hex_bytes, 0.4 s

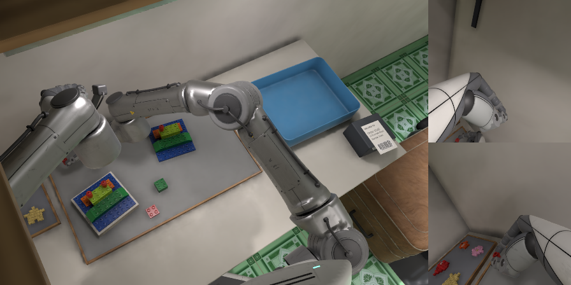R -319 978 447, -54 59 -60, -74 1 67, 2, tips 16 37 134, 17 63 135, 7 48 68, -11 47 60. L -237 686 488, 9 57 82, 99 0 -10, 0, tips 17 -43 133, 19 -56 136, 7 -47 74, -11 -45 66. Camera 1065, 10 88 47, 99 -12 0

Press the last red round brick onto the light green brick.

77D67C3C95E680A9A8FFE8008008008008008008008008008008008008018047FD800800800FFF800800800800800800800800800800800800
